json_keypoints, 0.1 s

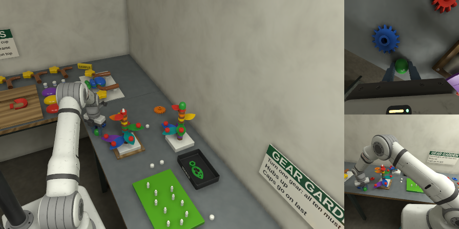R 366 577 17, 0 0 -100, 53 -85 0, 35. Base. Camera 65 -543 1037, 46 63 -62, 83 -56 4
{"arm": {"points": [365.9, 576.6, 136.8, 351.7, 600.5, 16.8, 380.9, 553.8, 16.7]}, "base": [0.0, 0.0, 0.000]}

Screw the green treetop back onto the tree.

{"arm": {"points": [366.0, 576.8, 140.5, 361.0, 585.8, 20.5, 371.7, 568.9, 20.5]}, "base": [0.2, 0.0, 0.000]}
